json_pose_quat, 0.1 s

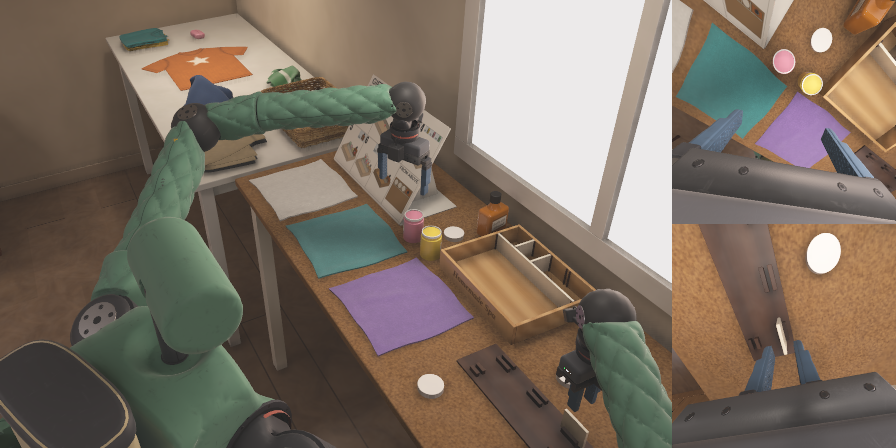R 547 -492 109, 0 0 -100, 91 -42 0, 28. L 797 82 231, 0 0 -100, 0 -100 0, 110. Base. Camera -282 -662 1057, 60 54 -59, 65 -76 -4
{"right": {"position": [0.547, -0.492, 0.109], "rotation": [0.003, 0.842, 0.539, 0.000], "gripper": 0.028}, "left": {"position": [0.797, 0.082, 0.231], "rotation": [0.001, -1.000, 0.000, 0.001], "gripper": 0.110}, "base": [0.000, 0.000, 0.000]}

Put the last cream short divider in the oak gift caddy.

{"right": {"position": [0.543, -0.496, 0.071], "rotation": [0.000, 0.841, 0.541, 0.000]}, "left": {"position": [0.797, 0.082, 0.230]}}
